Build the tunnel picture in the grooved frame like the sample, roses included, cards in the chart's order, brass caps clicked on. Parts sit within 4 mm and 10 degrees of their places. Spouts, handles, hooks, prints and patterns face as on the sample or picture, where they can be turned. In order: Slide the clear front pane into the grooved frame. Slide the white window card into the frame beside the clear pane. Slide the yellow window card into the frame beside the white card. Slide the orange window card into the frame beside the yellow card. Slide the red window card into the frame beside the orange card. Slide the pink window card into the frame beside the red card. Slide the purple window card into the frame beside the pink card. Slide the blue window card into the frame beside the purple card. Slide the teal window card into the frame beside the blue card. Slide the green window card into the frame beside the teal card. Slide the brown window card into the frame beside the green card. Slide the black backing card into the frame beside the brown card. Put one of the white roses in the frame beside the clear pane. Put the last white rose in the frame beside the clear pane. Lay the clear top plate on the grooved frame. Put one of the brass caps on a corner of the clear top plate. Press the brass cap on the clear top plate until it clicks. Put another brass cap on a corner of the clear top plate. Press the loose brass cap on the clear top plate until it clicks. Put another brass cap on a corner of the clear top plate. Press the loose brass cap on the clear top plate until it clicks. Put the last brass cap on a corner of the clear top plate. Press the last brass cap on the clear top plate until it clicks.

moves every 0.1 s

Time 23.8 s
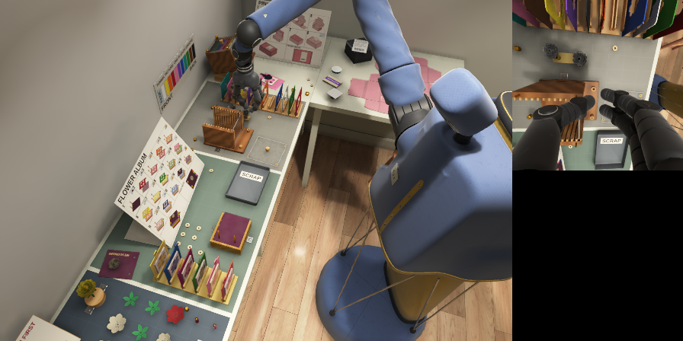C552 R497760548508600497595491470007t500484677i515514678m485514678e587634585

R539501536
R539500536
R538500535
R537500534
R536500534e535498505
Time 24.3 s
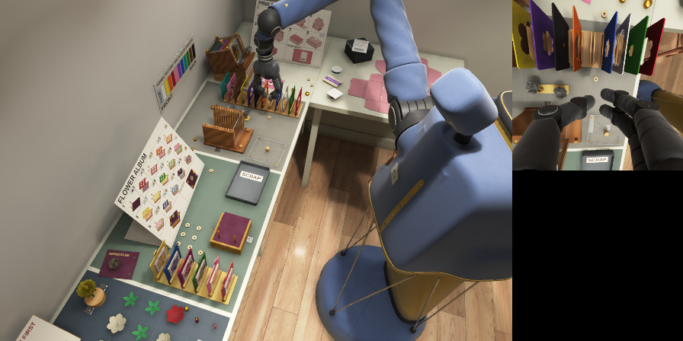C552 R517761567508600497595491470007t500484677i515514678m485514678e611643597

R536500533e532474489
R535499531501500499500e529473487
R531499527e526490496
R524502522e520501502
R515504515
